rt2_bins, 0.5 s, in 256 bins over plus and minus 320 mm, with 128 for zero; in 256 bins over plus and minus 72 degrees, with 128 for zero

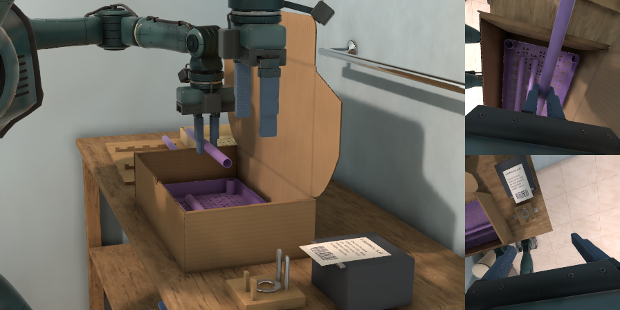R 436 -377 297, 0 0 -100, 0 -100 0, 110. L 476 119 133, 0 0 -100, 100 8 0, 17. Base. Camera 185 -1273 493, 23 94 -26, 97 -24 0

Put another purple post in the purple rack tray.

0 128 128 128 128 128 128 0 131 97 102 128 128 128 255 128 128 128
